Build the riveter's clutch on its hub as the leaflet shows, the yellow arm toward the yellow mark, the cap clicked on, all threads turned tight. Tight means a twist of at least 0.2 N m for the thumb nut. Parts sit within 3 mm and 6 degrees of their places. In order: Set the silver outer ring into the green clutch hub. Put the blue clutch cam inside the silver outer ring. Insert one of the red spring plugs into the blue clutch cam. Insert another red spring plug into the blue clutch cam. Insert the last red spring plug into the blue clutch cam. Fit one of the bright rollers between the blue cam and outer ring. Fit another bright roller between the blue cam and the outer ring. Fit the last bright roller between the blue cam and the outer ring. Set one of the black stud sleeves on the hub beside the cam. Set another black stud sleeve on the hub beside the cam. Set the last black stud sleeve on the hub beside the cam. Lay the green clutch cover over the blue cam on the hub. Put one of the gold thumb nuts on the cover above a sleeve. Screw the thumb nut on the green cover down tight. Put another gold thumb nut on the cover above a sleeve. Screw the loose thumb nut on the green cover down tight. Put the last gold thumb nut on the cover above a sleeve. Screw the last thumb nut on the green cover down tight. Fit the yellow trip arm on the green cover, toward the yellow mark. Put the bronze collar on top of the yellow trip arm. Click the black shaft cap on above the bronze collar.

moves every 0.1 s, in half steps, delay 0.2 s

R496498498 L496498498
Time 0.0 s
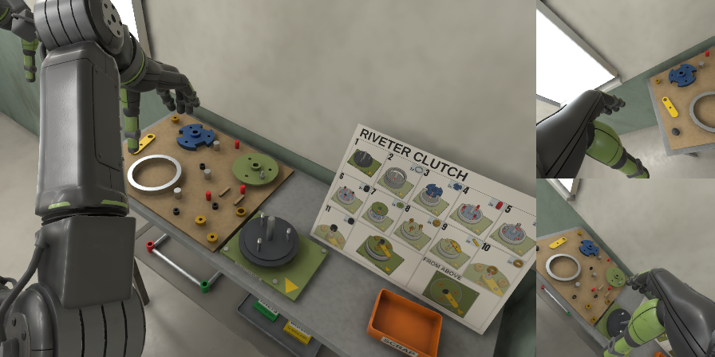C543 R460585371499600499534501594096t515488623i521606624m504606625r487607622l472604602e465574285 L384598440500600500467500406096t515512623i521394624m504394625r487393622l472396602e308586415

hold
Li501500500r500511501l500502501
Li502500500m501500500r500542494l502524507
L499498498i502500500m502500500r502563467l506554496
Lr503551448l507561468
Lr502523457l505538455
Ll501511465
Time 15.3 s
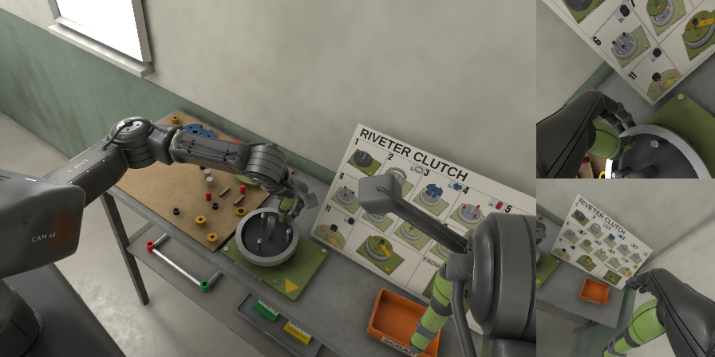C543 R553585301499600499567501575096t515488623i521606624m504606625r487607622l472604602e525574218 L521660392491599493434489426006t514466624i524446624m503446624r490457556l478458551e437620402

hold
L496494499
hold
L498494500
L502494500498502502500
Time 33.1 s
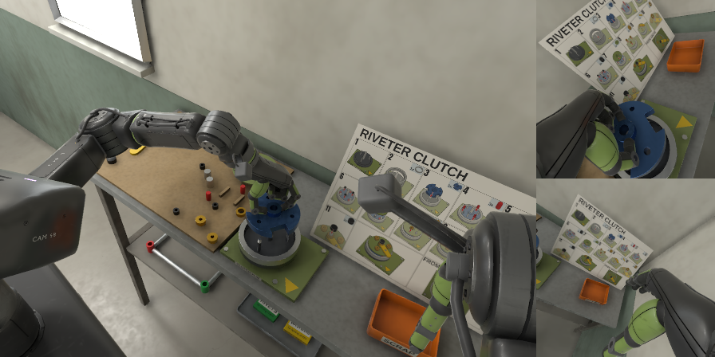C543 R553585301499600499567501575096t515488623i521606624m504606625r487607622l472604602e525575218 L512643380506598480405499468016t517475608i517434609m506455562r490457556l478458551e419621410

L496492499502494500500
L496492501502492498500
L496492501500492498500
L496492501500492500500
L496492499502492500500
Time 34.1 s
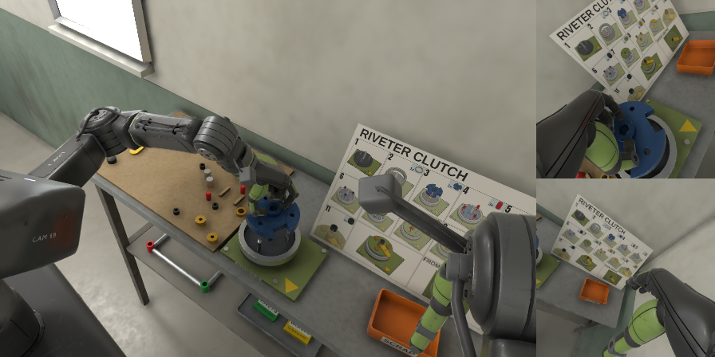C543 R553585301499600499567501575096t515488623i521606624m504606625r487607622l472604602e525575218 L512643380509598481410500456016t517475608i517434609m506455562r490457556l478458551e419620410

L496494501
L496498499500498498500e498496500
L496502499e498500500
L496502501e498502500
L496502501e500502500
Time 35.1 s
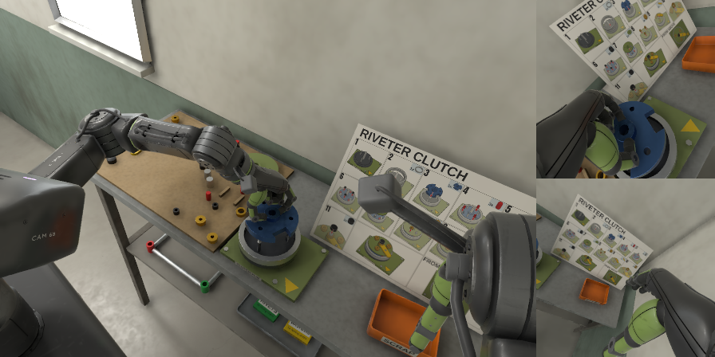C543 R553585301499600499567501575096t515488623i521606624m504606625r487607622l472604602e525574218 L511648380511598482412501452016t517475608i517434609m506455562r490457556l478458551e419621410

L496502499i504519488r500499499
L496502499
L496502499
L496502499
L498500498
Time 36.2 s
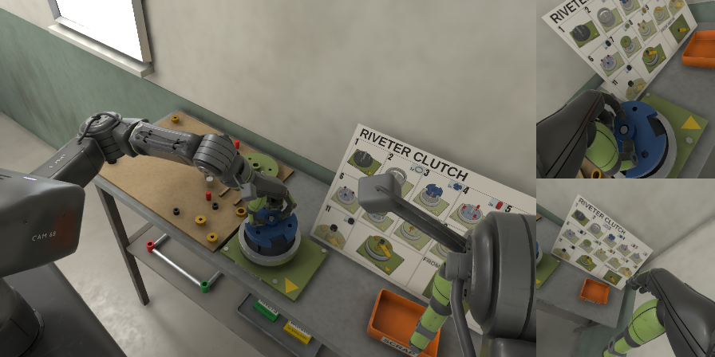C543 R553585301499600499567501575096t515488623i521606624m504606625r487607622l472604602e525574218 L511652380511598482413501450015t516475608i520434609m506455562r490457556l478458551e418623411

L498492498500488500500
Lt505481491
L496494499
L496498499
L498502498
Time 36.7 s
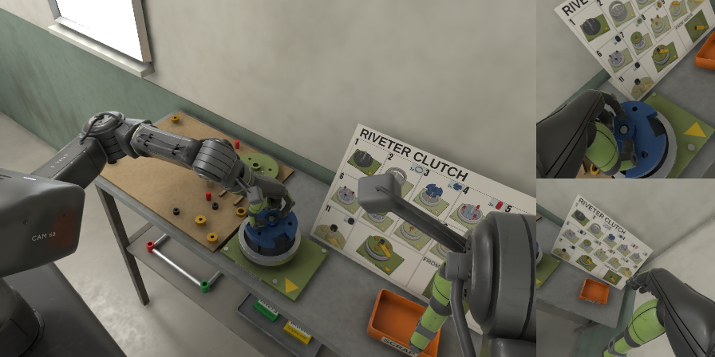C543 R553585301499600499567501575096t515488623i521606624m504606625r487607622l472604602e525574218 L511652380513598484419501441015t516475608i520434609m506455562r490457556l478458551e420623410

L498504498
L498502498
L498504498
L498504498
L496504499
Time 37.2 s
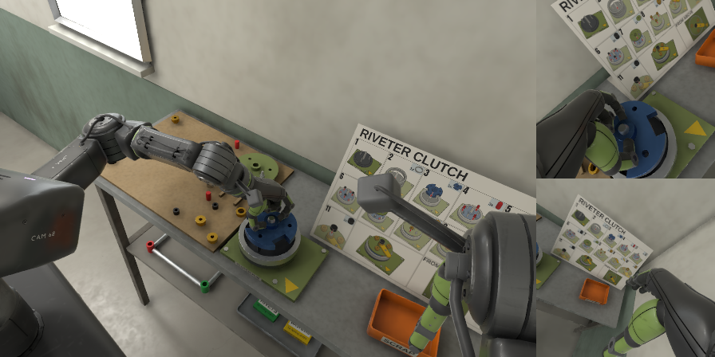C543 R553585301499600499567501575096t515488623i521606624m504606625r487607622l472604602e525574218 L511654380512598484419501441015t516475608i520434609m506455562r490457556l478458551e420624410

L496504499
L498502498
hold
hold
L498502498t505481491
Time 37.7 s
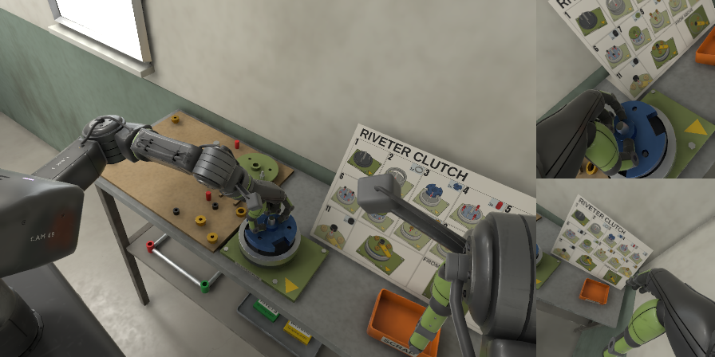C543 R553585300499600499567501575096t515488623i521606624m504606625r487607622l472604602e525574218 L511656380513598484419501441015t516475607i520434609m506455562r490457556l478458551e420625410

hold
L498498498500502500500
L496492499
L496490499502504498500
L495492497502504498500
L495494497500504498500
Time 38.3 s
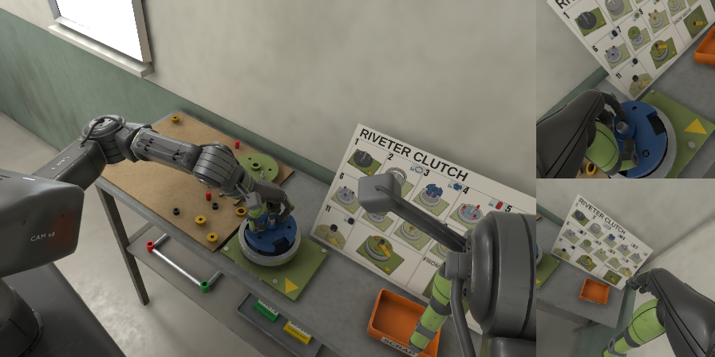C543 R553585301499600499567501575096t515488623i521606624m504606625r487607622l472604602e525574218 L511656380513598484418501443015t517475607i520434609m506455562r490457556l478458551e419625410

Lt505481491
L497496496500498500500
L497496496500494500500
L497496496500494500500
L497498496
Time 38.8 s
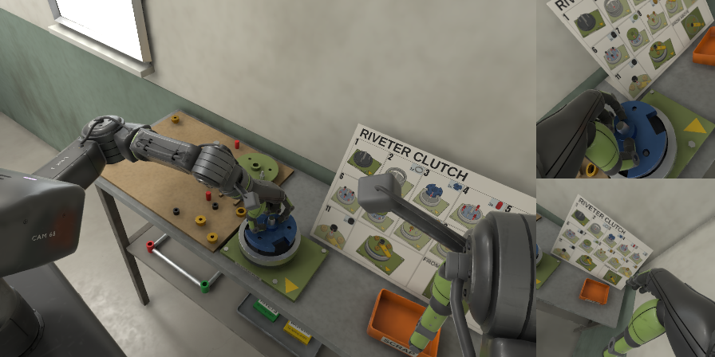C543 R553585301499600499567501575096t515488623i521606624m504606625r487607622l472604602e525574218 L511656380514598484419502442015t517475607i520434609m506455562r490457556l478458551e419626410

L496500499500502500500
hold
hold
hold
L498496498502502498500t506481492
L496492499502504498500
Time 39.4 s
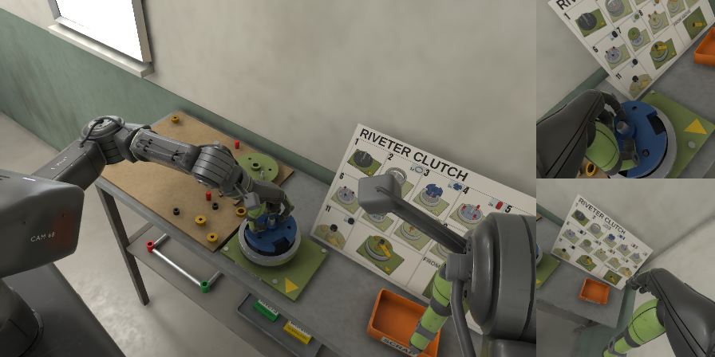C543 R553585301499600499567501575096t515488623i521606624m504606625r487607622l472604602e525574218 L511656380513598484418502442015t518475607i520434609m506455562r490457556l478458551e419626410

L498492498500506498500
L498494498500506498500
L498496498500504498500
hold
L498498498502494500500e504496499
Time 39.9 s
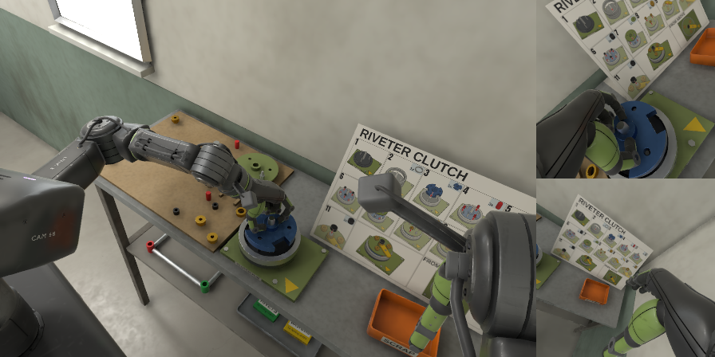C543 R553585301499600499567501575096t515488623i521606624m504606625r487607622l472604602e525574218 L511656381514598483416503446016t519475607i520434609m506455562r490457556l478458551e418626411

L498498498502488500500e506496499
L496498499
L498500498500500500500
L498500498500504500500
L498502498
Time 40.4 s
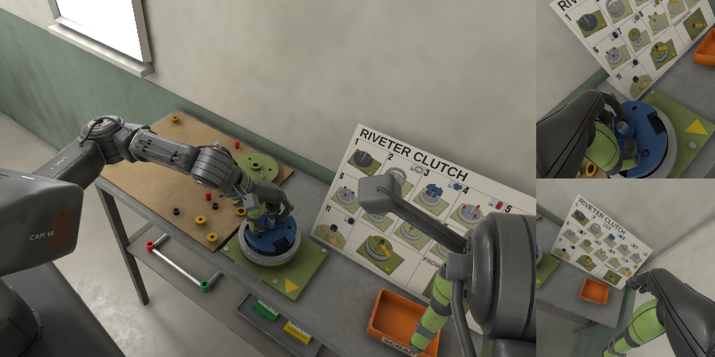C543 R553585301499600499567501575096t515488623i521606624m504606625r487607622l472604602e525574218 L511656381514598485418503443016t519475607i520434609m506455562r490457556l478458551e418626410

hold
hold
L498496498500502498500
L498492498502504498500
L498492498502506498500
L498494498502508498500
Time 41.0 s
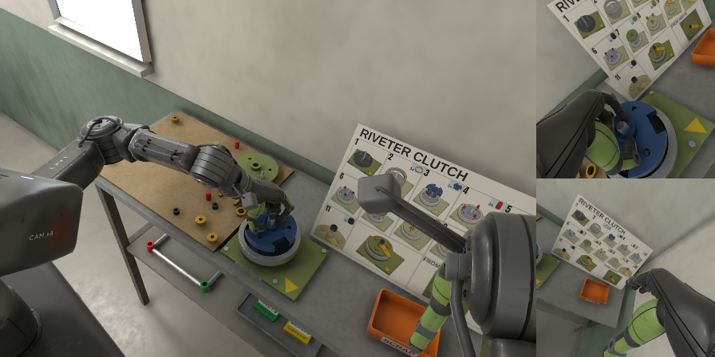C543 R553585301499600499567501575096t515488623i521606624m504606625r487607622l472604602e525574218 L511656381514598484416503445016t520475607i520434609m506455562r490457556l478458551e418626411

L498496498500506498500
L498498498
L498498498500492500500
L498498498502486500500
L498500498e504498499
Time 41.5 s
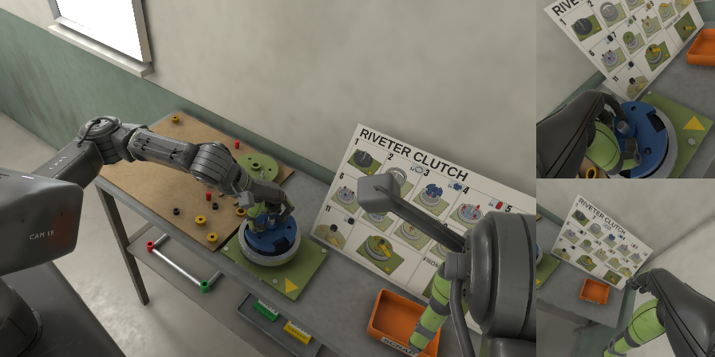C543 R553585301499600499567501575096t515488623i521606624m504606625r487607622l472604602e525574218 L511656381514598484416504446016t520475607i520434609m506455562r490457556l478458551e417627411

L498500498500500498500e498500500
L498502498e498500500
L498504498500504500500e498504500
Le498504500
hold
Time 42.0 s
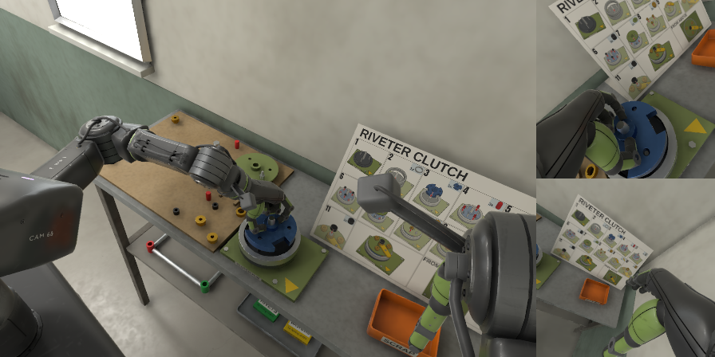C543 R553585301499600499567501575096t515488623i521606624m504606625r487607622l472604602e525574218 L511656381515598484416504445016t520475607i520434609m506455562r490457556l478458551e417626411

hold
hold
L498496498502502500500
L498492498502504498500
L498492498502508498500
L498494498500510498500
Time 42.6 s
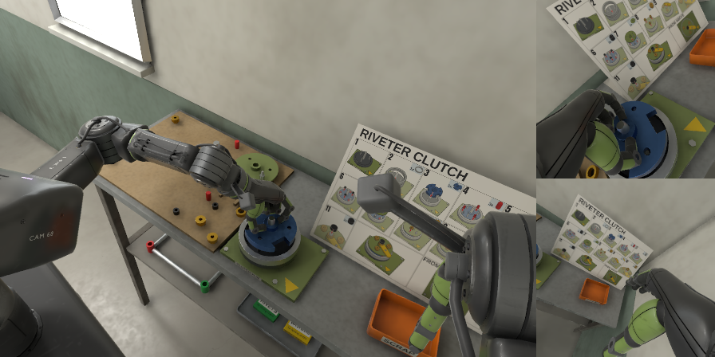C543 R553585301499600499567501575096t515488623i521606624m504606625r487607622l472604602e525574218 L511656381515598484415505447016t520475607i520434609m506455562r490457556l478458551e417626411

L498496498
hold
L498498498502492498500
L498498498502484498500
L498500498
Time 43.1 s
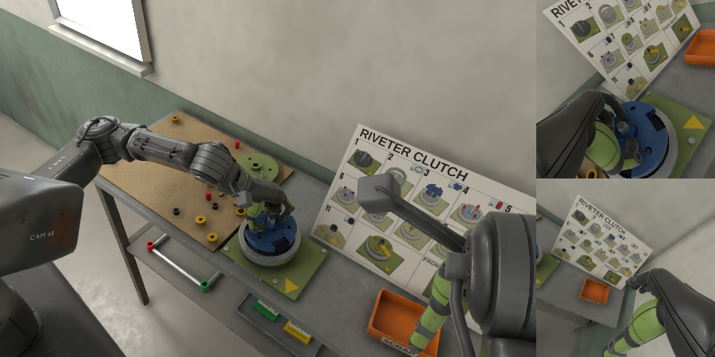C543 R553585301499600499567501575096t515488623i521606624m504606625r487607622l472604602e525574218 L511656381515598484414505449016t521475607i520434609m506455562r490457556l478458551e416627411

L498500498500500500500
L498502498500504500500
L498504498500504500500
hold
hold
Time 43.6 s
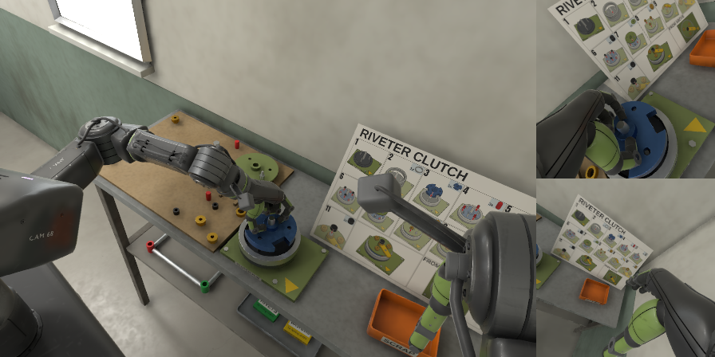C543 R553585301499600499567501575096t515488623i521606624m504606625r487607622l472604602e525574218 L511656381516597484415505447016t520475607i520434609m506455562r490457556l478458551e417627411

L498496498502502500500
L498490498502504500500
L498492498502508500500
L498494498502512498500e492500502
hold
